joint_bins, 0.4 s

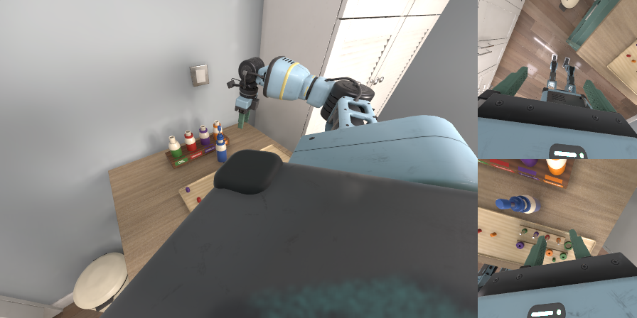R joints 74 90 -53 87 -90 89 -8, 388 -631 1065, 13 0 -99, 9 -100 1, 46. L joints 125 33 -69 110 120 -113 87, 340 132 1274, 0 0 -100, 0 -100 0, 110. Torso joints 492. Base. Head -60 42. Camera 89 -73 1423, 37 -64 -67, -87 -50 0

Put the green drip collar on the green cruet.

121 172 74 149 162 70 58 107 129 128 128 128 128 128 128 255 127 128 128 128 128 128
